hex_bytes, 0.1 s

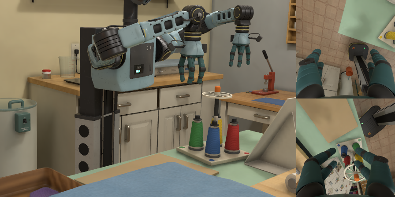R 157 223 1556, 1 100 0, -32 0 95, 45, tips 18 -30 131, 19 31 131, -19 30 131, -19 -30 131. L 417 208 2009, 0 100 0, -49 0 -87, 112, tips 19 66 131, 19 -66 131, -19 -66 131, -19 66 131. Base. Camera 524, 1 19 98, 100 -3 0

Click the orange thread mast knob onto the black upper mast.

8067FA80280080080098C800800800800800800800800800800800800800800800800800800000800800800800800800800800800800800800800800800
